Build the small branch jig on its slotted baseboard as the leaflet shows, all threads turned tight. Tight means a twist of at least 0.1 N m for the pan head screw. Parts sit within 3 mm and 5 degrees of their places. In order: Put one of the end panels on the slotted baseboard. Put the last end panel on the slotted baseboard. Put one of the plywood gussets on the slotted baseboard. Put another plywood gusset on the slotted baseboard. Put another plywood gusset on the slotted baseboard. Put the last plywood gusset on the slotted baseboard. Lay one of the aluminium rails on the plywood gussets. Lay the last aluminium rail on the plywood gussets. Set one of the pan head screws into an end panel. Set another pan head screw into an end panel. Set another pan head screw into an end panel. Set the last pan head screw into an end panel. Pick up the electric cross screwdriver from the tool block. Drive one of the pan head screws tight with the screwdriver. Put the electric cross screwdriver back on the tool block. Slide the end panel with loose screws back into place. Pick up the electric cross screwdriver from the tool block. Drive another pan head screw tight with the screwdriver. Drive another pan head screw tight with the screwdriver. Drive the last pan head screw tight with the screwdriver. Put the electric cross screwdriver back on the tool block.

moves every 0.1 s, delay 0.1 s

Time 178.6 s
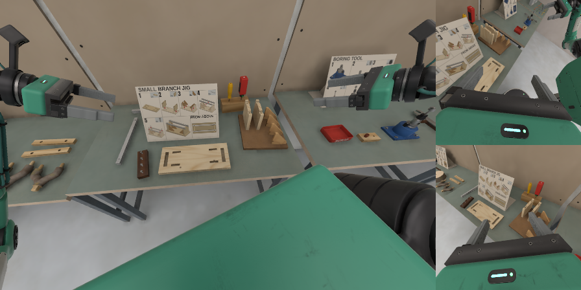C552 R572558347442554561568492573086e648590256 L437557328580553529545479413110e367598258

R485539543481523497500e513451548
R486540541484523494488e507454556
R486540541488523492500e499456563
R486540541491523492489e491463567
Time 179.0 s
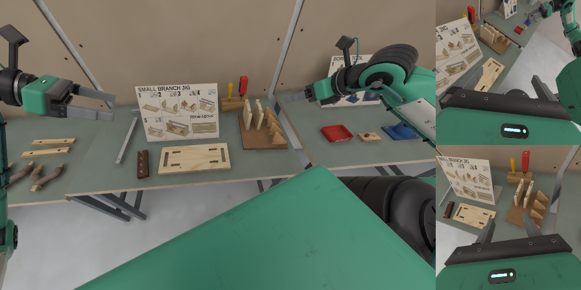C552 R566576365465573559588504548062e654570275 L437557328580553529545479413110e367598257

R486540541494522493500
R486540540497521493494
R485539540500518495500
R484539540503515496500
